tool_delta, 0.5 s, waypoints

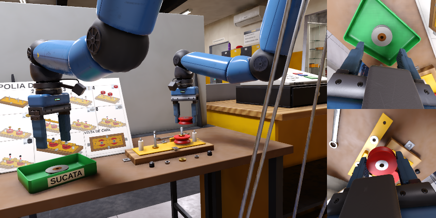R 78 151 902, 1 100 0, 93 -1 -37, 57. L -298 142 625, 0 100 0, 37 0 93, 70. Base. Camera 245, -1 12 99, 100 5 0

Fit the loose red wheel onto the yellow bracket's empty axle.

R340438487500499500490 B500500500
